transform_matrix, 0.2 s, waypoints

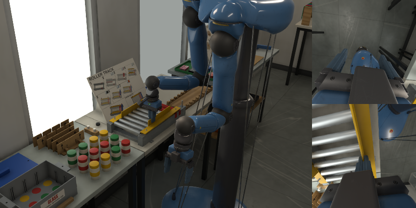R 305 -136 100, -1 0 -100, -69 73 0, 3. L 302 402 148, 13 11 -99, 64 -77 0, 94. Base. Camera 623 1502 1081, -18 -87 -47, -98 19 2
right matrix: -0.725 -0.688 -0.005 0.305 -0.688 0.725 0.000 -0.136 0.004 0.004 -1.000 0.100; gripper: 0.003
left matrix: 0.760 0.636 0.130 0.302 0.627 -0.771 0.108 0.402 0.169 0.000 -0.986 0.148; gripper: 0.094
base: 0.000 0.000 0.000

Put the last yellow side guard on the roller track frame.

right matrix: -0.725 -0.689 -0.009 0.304 -0.689 0.725 -0.002 -0.136 0.008 0.005 -1.000 0.095; gripper: 0.000
left matrix: 0.760 0.636 0.130 0.302 0.627 -0.771 0.108 0.401 0.169 0.000 -0.986 0.148
